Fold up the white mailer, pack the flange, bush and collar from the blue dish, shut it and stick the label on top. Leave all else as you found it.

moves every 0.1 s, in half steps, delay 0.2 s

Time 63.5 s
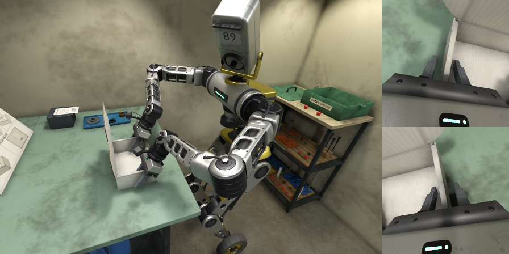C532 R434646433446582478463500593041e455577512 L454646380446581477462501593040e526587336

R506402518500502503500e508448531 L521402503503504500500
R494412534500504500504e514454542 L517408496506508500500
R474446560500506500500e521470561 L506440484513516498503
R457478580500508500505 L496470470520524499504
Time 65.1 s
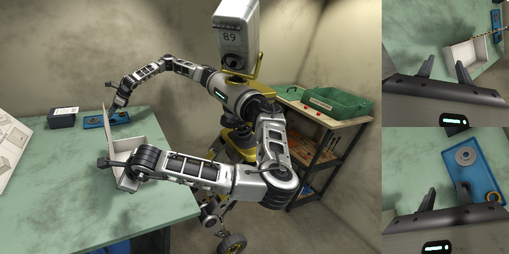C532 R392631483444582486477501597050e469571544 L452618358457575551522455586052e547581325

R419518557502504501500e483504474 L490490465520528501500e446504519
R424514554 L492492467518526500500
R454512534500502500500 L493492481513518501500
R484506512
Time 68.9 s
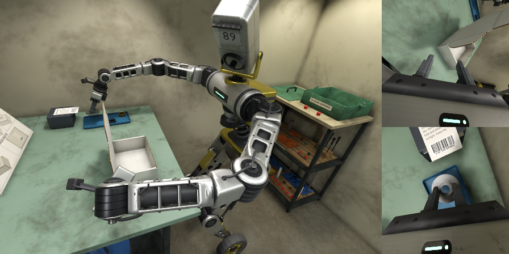C532 R368631493457590491479500598031e459572527 L450615350472564571541441569056e535583330

R591486447498492499500
R591488447498490499500
R591488447500490500500e516482524
R590486445500492500500
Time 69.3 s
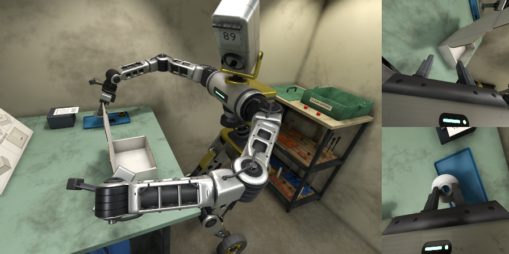C532 R387628482458590488473500596031e464568537 L450615350472564571541441569056e535583330

R590486445500492500500
R590488445498492499500
R588488444498492499500
R580488435500492500500e490484478
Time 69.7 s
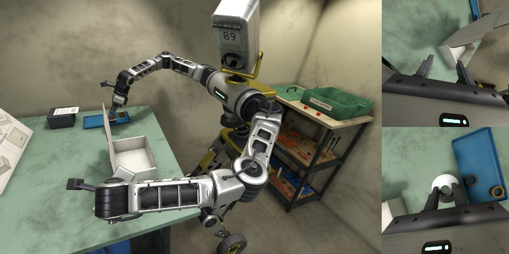C532 R406626470458590486467500594031e466565539 L450615350472564571541441569056e535583330

R571492424e480478459
R559496414 L500500500
R546496407
R541498403498498499500
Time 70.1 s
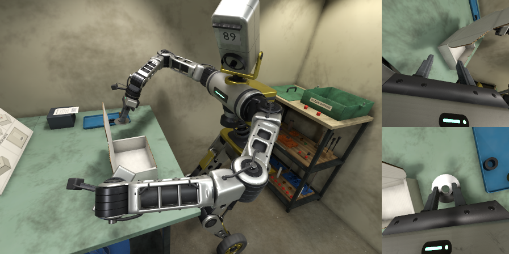C532 R423624456459590484463500593031e462562531 L450615350472564571541441569056e535583330

R541498403e475490410
R543498405e482486405
R541496403
R541496403
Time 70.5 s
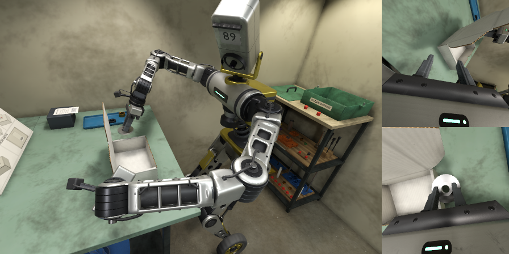C532 R431624435459590484463500593031e456560512 L450615350472564571541441569056e535583330

R540496405500500500500
R540498405e507498397
R540500405e513498403
R539510409e517508407
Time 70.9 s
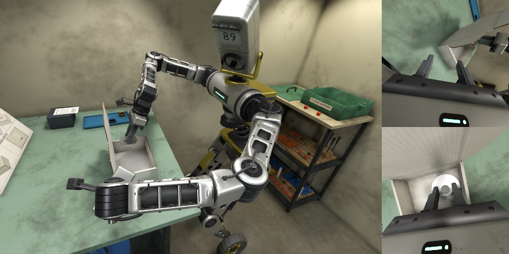C532 R440624414459590484463500593031e456560491 L450615350472564571541441569056e535583330

R535528419e518522418
R523560449e512538444
R510586479e504546471
R501590498e499550486
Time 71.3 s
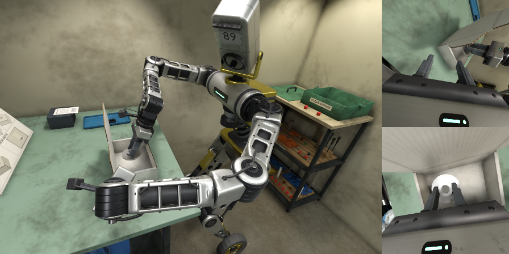C532 R448628396459590484463500593031e459564473 L450615350472564571541441569056e535583330

R499574502e499542492
R499544502e500524497
R500520503500500500511e501508496
hold
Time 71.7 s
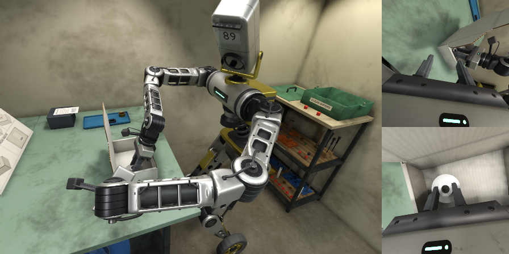C532 R448645395459590484463500593031e459573471 L450615350472564571541441569056e535583330

R500500500
hold
R500494500
R502456501
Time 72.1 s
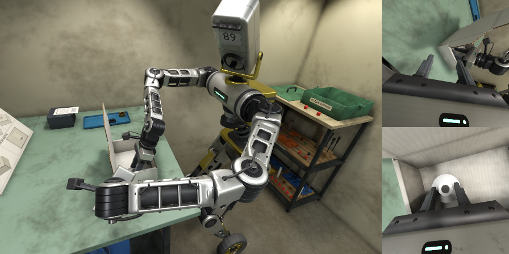C532 R448646395459590484463500593042e460572471 L450615350472564571541441569056e535583330

R500414503
R496396510500504500500
R490406523500508500503e499446526
R476442556500520497500e492460546
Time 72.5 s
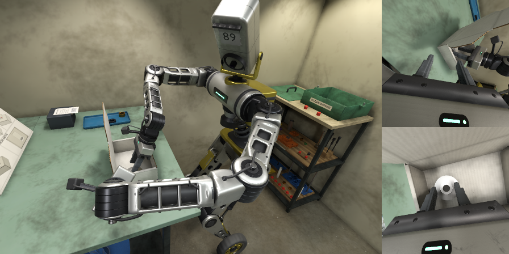C532 R448634395459590483463500593042e459565474 L450615350472564571541441569056e535583330

R464478585500530497503e485480566
R457498598500536497500e484492573
R456500600500536497500e488494572
R457500598500536497500e492494573
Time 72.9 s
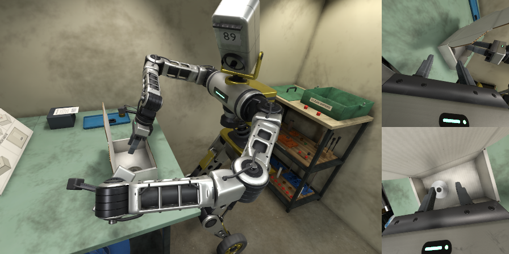C532 R443624409458590490479501598048e457559486 L450615350472564571541441569056e535583330

R459500599500536497505
R459502599500536497500
R458500601500536497503
R456500600500536497500
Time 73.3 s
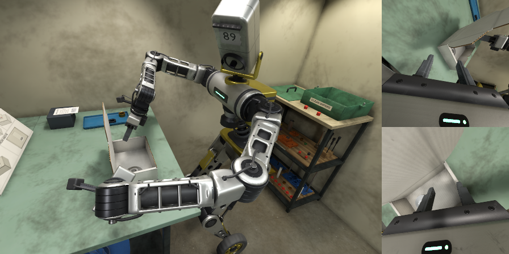C532 R434624430459591500506502600053e456559503 L450615350472564571541441569056e535583330

R457500598500536497500e510498564
R456504597500538497500
R454506593500538497500
R451512584501536496500
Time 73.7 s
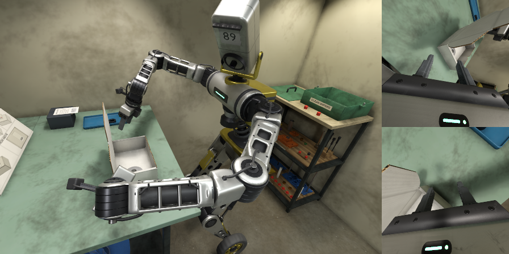C532 R424624452462592510532503595056e457560517 L450615350472564571541441569056e535583330

R447518576500536497503
R444522571500538497500e503512515
R444524568500538497500e501512508
R444524565500536497500e497514500
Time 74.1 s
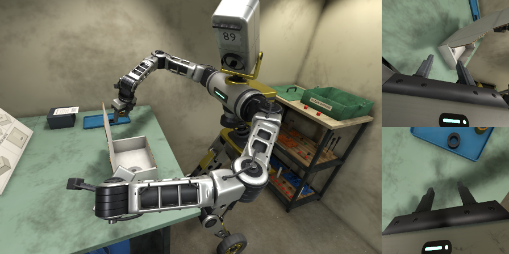C532 R414627469469593520557502582059e459563524 L450615350471564571541441569056e535583330

R444524565500536497500e497516497
R444524565498536499500
R449524559498534499500
R469514536500522500500
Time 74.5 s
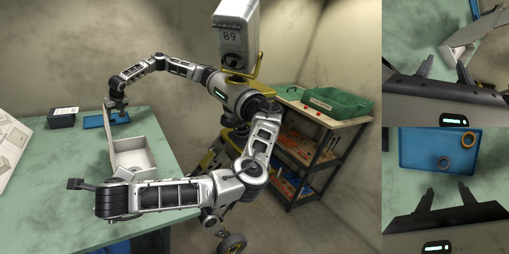C532 R402632484478594527577500563059e458567524 L450615350471564571541441569056e535583330

R488504511
hold
hold
R496532507
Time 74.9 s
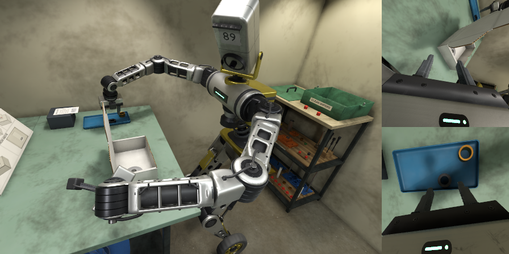C532 R396635490482594529585500553059e457569522 L450615350471564571541441569056e535583330

R492562512
R491566516
R491548513
R495526509
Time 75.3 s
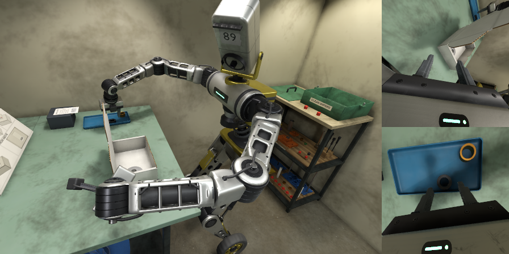C532 R395643492482594529585500553059e457573522 L450615350472564571541441569056e535583330

R499510502
hold
R500500500500500500460
R500500500500500500460
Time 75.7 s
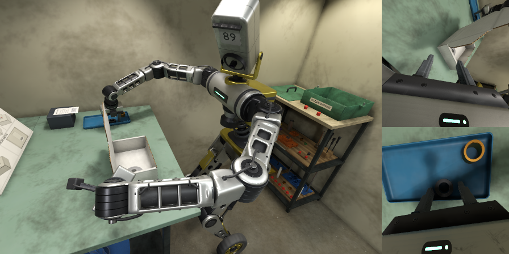C532 R394648493482594529585500553059e457575521 L450615350472564571541441569056e535583330

R500500500500500500460
R500500500500500500490
R500496500500500500490
R500478500500500500490e502482501
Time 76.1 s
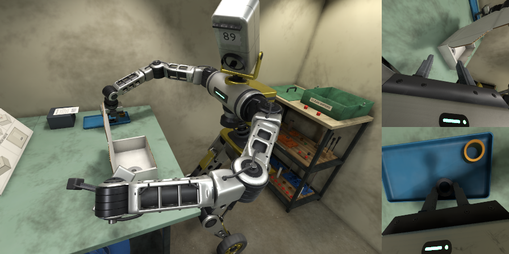C532 R394648493481594529585500553039e457575521 L450615350472564571541441569056e535583330

R501454498
R510428498
R517420496
R511446496
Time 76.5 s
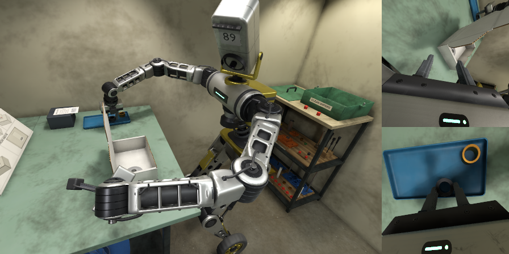C532 R395639493481594529585500553039e458570523 L450615350472564571541441569056e535583330

R504480498
hold
R500500500
R501500498500498500500
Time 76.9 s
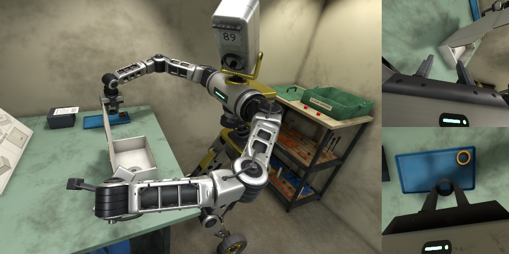C532 R396632492482594529585500553039e458568525 L450615350472564571541441569056e535583330

R510498488500484500500
R520494477500470500500
R522490471500464500500
R522490471500464500500e507488514
R522490471500462500500e507488514
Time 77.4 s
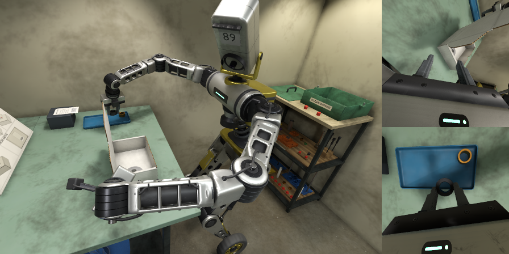C532 R399632489477594526576500565039e460567528 L450615350472564571541441569056e535583330

R522490471500462500500e507490514
R522492471500464500500
R522492471500464500500
R522492471500462500500
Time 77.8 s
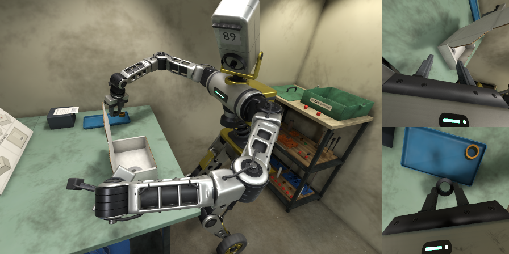C532 R404630483471594519555500583039e461565531 L450615350472564571541441569056e535583330

R522492471500462500500
R522492471500464500500
R522492471500464500500
R524492473501462498500
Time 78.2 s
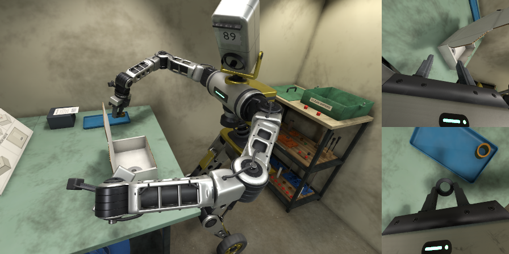C532 R408628477467594510530500595039e462565533 L450615350472564571541441569056e535583330

R524492473501462498500
R522492471498462499500e506490508
R522490471498464499500e505494507
R522490471500464500500e503498505
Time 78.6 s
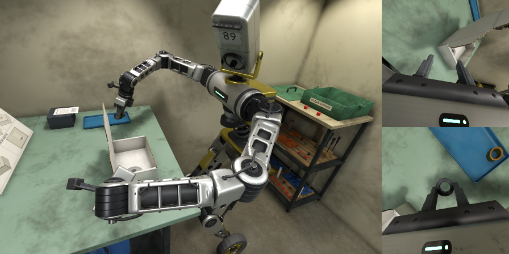C532 R413627471466594501503500600039e463564535 L450615350472564571541441569056e535583330

R525492468500464500500e502498501
R528492455500464500500e497494492
R534492439500466500500e488492474
R538494419500478500500e478490449
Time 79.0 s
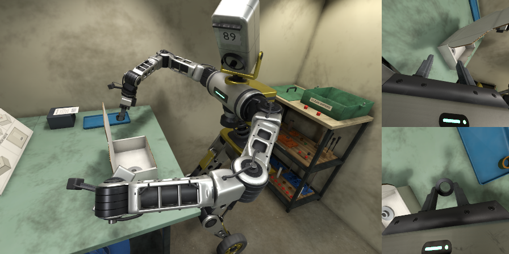C532 R418625464467594492476500597039e463563534 L450615350472564571541441569056e535583330

R540496405e472490428
R540498399500498500500e473488415
R540498399e477492411
R540496399e482494408
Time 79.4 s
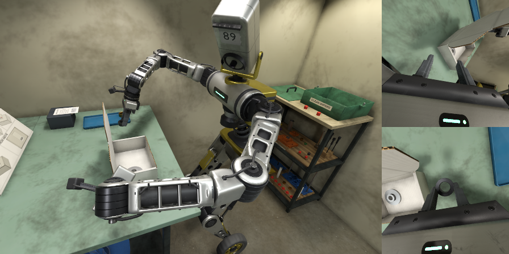C532 R426624446468594488463500593039e458561520 L450615350472564571541441569056e535583330

R537500400e489494406
R532516406e493504407
R521538418e497516415
R500568445
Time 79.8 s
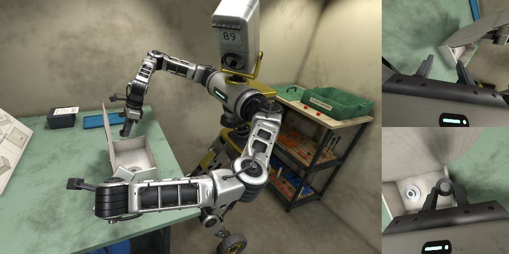C532 R434624425468594488463500593039e455560500 L450615350472564571541441569056e535583330

R483590474
R481592494
R489576498
R494548500
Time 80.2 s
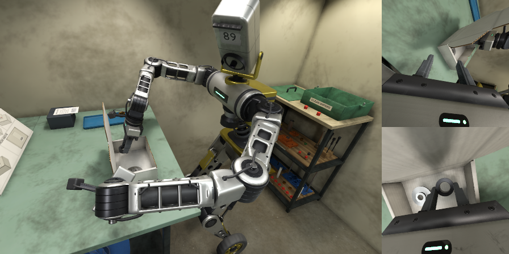C532 R434639415468594488463500593039e454570490 L450615350472564571541441569056e535583330

R497520500499500502511
R499504502
R500494503500500500500
R506458505e501470508
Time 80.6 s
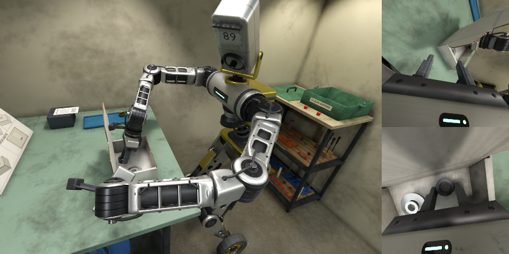C532 R433648414468594487463500593050e454573490 L450615350472564571541441569056e535583330

R513414506e503446515
R516394509500502500500e504442520
R514400512500506500500e507444517
R506434521501520498500e505464515
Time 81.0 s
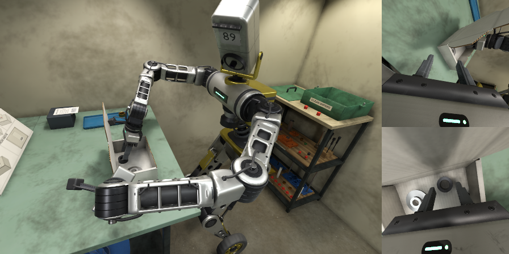C532 R435636415468594487463500593050e455565493 L450615350472564571541441569056e535583330

R498468530501532498500e503480508
R491492532500536500500
R490498533500538500500
R490502533500538500500
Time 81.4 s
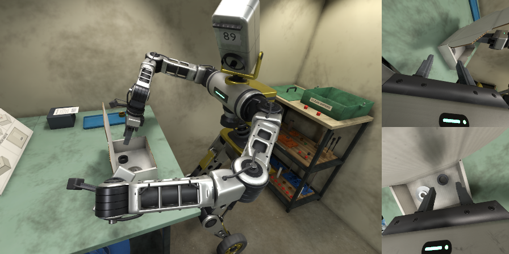C532 R435624420466594493479500598050e456559495 L450615350472564571541441569056e535583330

R490502533500538500500
R491502532500536500500
R491500532501536498500
R490500533501538498500
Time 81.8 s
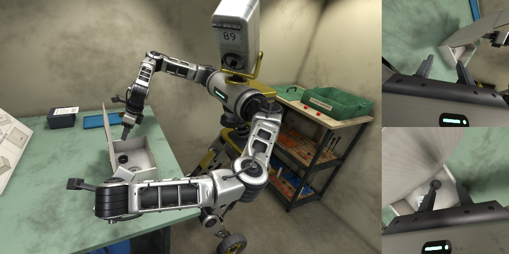C532 R433624427465594502507501600050e456559497 L450615350472564571541441569056e535583330

R490500533500538500497e502492507
R490502533500538500500
R491500532502536501500
R491500532500536500500
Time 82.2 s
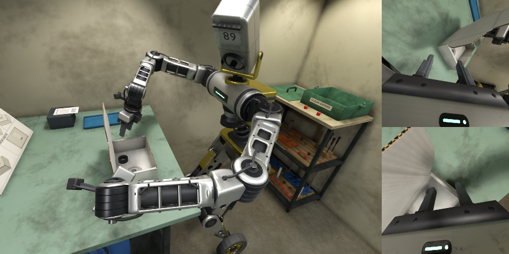C532 R431624434468594511534500594047e456558499 L450615350472564571541441569056e535583330

R490500533500538500500
R490500533500538500500
R491500532500536500500
R491500532500536500500
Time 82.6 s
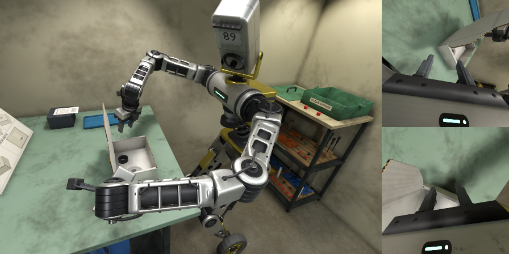C532 R429624441472594520559500581047e456559501 L450615350472564571541441569056e535583330

R490500533500538500500
R490500533501538498500
R489502538501536498500e501498511
R483506554500534500500e502498528
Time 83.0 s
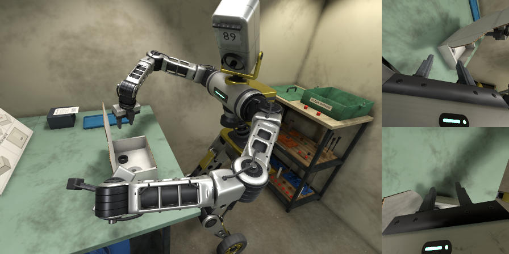C532 R427624448479594527579500562047e455560503 L450615350472564571541441569056e535583330

R474508573500530500500
R465512586500518500500
R463516592
R463518595502502501500
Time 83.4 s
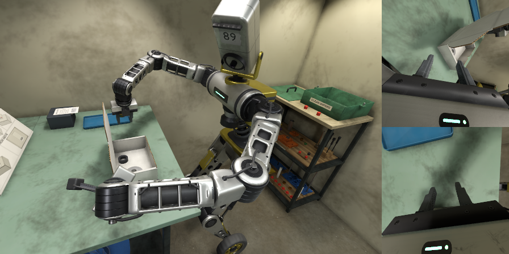C532 R423625461486594531591500542047e456561512 L450615350472564571541441569056e535583330

R463518595e516508561
R461518593500500500500e518506558
R461516593e518508553
R461518593
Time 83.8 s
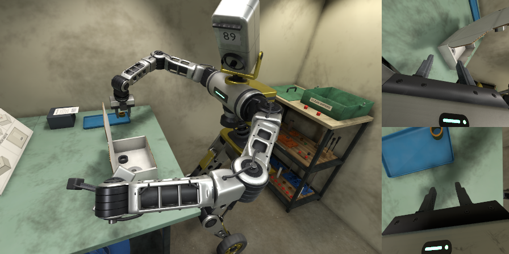C532 R415629482486594532592500540047e460563526 L450615350472564571541441569056e535583330

R461518593
R463518595
R465516589
R477510557
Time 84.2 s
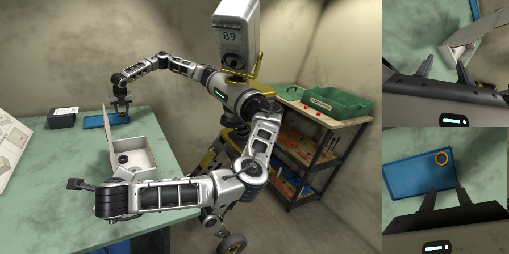C532 R406633502486594531592500540047e464566536 L450615350472564571541441569056e535583330

hold
hold
hold
hold
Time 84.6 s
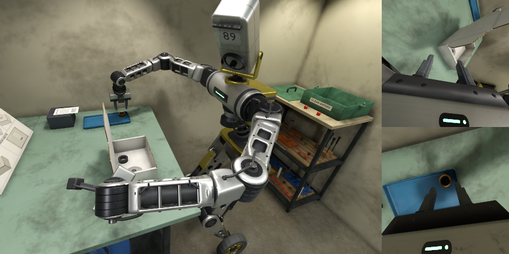C532 R402635512486594531592500540047e465567538 L450615350472564571541441569056e535583330

hold
R496526507
R494550513e497514497
R493550515e495510493
R494534510e497508495
